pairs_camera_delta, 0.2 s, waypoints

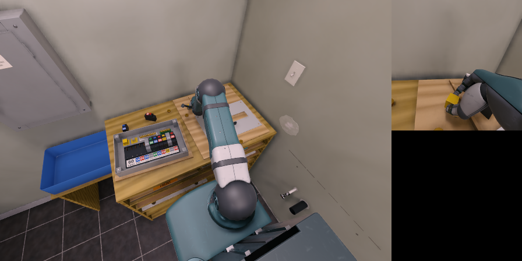R -44 -176 1128, -40 25 88, 31 -87 38, 12, tips 15 28 125, 15 65 125, 6 44 66. Base. Head -24 54. Camera 870, 0 -59 -81

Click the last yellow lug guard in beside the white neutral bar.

position x=-5 y=-4 z=-12 rotation rx=+0.2 ry=-0.2 rz=-0.2 grip=-12 thumb thumb_x=+1 thumb_y=+15 thumb_z=-4 index index_x=+2 index_y=-14 index_z=-4 middle middle_x=+0 middle_y=+0 middle_z=-2 | base forward=+0 left=+0 turn_left=+0.0 | head pan=+0.1 tilt=+0.0
